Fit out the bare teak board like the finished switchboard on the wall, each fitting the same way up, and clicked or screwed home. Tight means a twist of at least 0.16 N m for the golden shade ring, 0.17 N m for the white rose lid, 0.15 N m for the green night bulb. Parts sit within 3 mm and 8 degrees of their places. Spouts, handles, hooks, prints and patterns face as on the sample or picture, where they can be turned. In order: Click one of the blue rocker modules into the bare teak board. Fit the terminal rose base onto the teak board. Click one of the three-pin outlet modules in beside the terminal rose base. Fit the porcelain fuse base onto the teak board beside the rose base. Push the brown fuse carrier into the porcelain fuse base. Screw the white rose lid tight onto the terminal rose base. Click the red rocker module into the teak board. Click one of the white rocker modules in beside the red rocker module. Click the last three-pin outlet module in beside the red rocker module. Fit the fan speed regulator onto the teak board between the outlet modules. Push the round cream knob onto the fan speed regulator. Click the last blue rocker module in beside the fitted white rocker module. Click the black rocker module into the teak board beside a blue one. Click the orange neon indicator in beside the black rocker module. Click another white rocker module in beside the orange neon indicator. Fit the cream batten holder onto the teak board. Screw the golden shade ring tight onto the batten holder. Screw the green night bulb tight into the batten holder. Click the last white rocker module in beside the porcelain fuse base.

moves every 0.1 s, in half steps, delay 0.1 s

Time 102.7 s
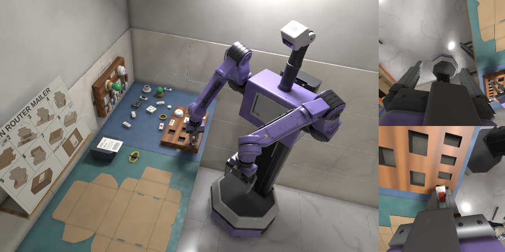C544 R526773506500600499599500513021e566647520 L564725406500600500431500572094e637648440

L501502494
hold
hold
hold
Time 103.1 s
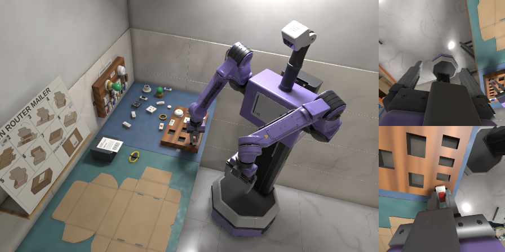C544 R526774505500600500599500513021e567647520 L564725405500600500431500572094e637648440

hold
hold
hold
R500498500500494500500
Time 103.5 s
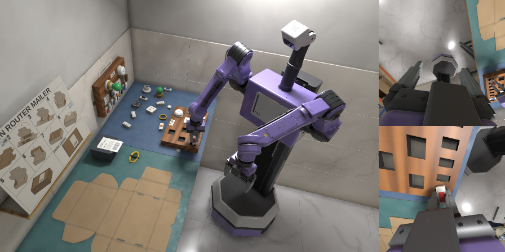C544 R526774506500600500599500513021e567647521 L564725406500600500431500572094e637648440

R500496500500488500500
R500496500500474500500
R500498500500464500500
R500498500500454500500
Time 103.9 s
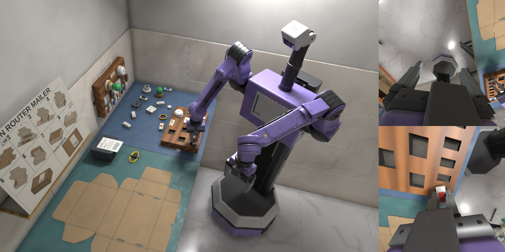C544 R526773506500600500598500518021e567646521 L564725406500600500431500572094e637648440

R500500500500452500500
R500500500500450500500
R500500500500448500500
R500500500500448500500
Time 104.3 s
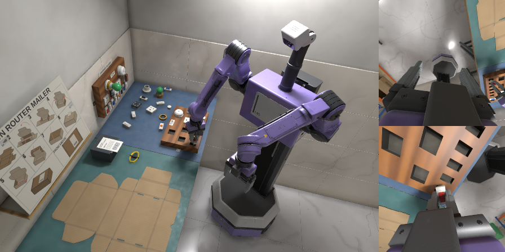C544 R526773506500600500590500543021e565646524 L564725406500600500431500572094e637648440

R498500499500448500500
R497500501500450500500
R497500501500450500500
R500500500500448500500
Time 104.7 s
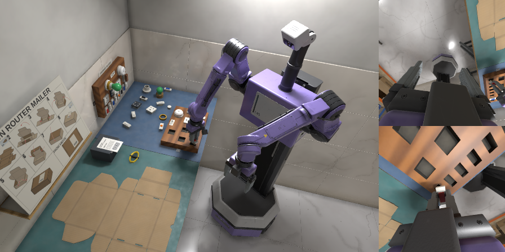C544 R526773506500600500574500567021e562645526 L564725406500600500431500572094e637648440

R500498500500448500500
R500498500500448500500
R500500500500450500500
R500500500500452500500
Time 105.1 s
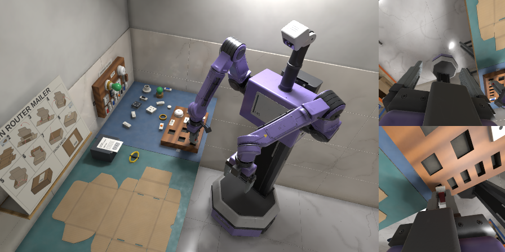C544 R526773506500600500552500585021e560645529 L564725406500600500431500572094e637648440

R500500500500456500500
R500500500500466500500
R500502500500476500500
R500508500
